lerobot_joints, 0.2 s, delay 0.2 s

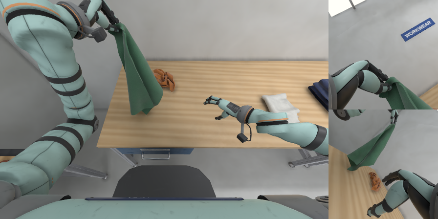R joints 11 82 -33 135 28 -22 53, 385 -208 1002, 36 30 -89, 68 57 47, 70, tips 12 -2 104, 18 81 105, 3 80 106. L joints 51 15 3 130 56 -117 67, 505 144 1283, 61 -33 -72, -77 -2 -64, 1, tips 14 -28 106, 20 -42 105, 2 -41 106. Torso joints 320. Base. Head 0 53. Camera 94 -1 1438, 56 0 -83, 0 -100 0
{"right_j1.pos": 11.1, "right_j2.pos": 81.6, "right_j3.pos": -33.3, "right_j4.pos": 135.5, "right_j5.pos": 28.2, "right_j6.pos": -22.5, "right_j7.pos": 53.1, "right_grip.pos": 87, "right_thumb_x.pos": 12.4, "right_thumb_y.pos": -1.9, "right_thumb_z.pos": 104.5, "right_index_x.pos": 17.7, "right_index_y.pos": 80.7, "right_index_z.pos": 105.2, "right_middle_x.pos": 3.4, "right_middle_y.pos": 80.4, "right_middle_z.pos": 105.5, "left_j1.pos": 50.9, "left_j2.pos": 15.2, "left_j3.pos": 3.2, "left_j4.pos": 130.1, "left_j5.pos": 55.8, "left_j6.pos": -117.0, "left_j7.pos": 67.4, "left_grip.pos": 1, "left_thumb_x.pos": 13.9, "left_thumb_y.pos": -27.8, "left_thumb_z.pos": 105.7, "left_index_x.pos": 20.2, "left_index_y.pos": -41.9, "left_index_z.pos": 105.5, "left_middle_x.pos": 1.9, "left_middle_y.pos": -41.0, "left_middle_z.pos": 106.3, "t1.pos": 319.6, "forward.pos": 0.0, "left.pos": 0.0, "turn_left.pos": 0.0, "pan.pos": 0.0, "tilt.pos": 52.7}

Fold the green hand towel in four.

{"right_j1.pos": 11.2, "right_j2.pos": 81.4, "right_j3.pos": -33.4, "right_j4.pos": 135.5, "right_j5.pos": 28.2, "right_j6.pos": -22.7, "right_j7.pos": 53.1, "right_grip.pos": 86, "right_thumb_x.pos": 12.4, "right_thumb_y.pos": -1.8, "right_thumb_z.pos": 104.5, "right_index_x.pos": 17.6, "right_index_y.pos": 80.4, "right_index_z.pos": 105.0, "right_middle_x.pos": 3.5, "right_middle_y.pos": 80.1, "right_middle_z.pos": 105.3, "left_j1.pos": 50.7, "left_j2.pos": 15.3, "left_j3.pos": 3.2, "left_j4.pos": 130.1, "left_j5.pos": 55.6, "left_j6.pos": -116.6, "left_j7.pos": 67.2, "left_grip.pos": 0, "left_thumb_x.pos": 14.2, "left_thumb_y.pos": -47.6, "left_thumb_z.pos": 99.1, "left_index_x.pos": 16.4, "left_index_y.pos": -30.1, "left_index_z.pos": 100.6, "left_middle_x.pos": 3.7, "left_middle_y.pos": -33.9, "left_middle_z.pos": 102.5, "t1.pos": 319.6, "forward.pos": 0.0, "left.pos": 0.2, "turn_left.pos": 0.0, "pan.pos": 0.0, "tilt.pos": 52.7}
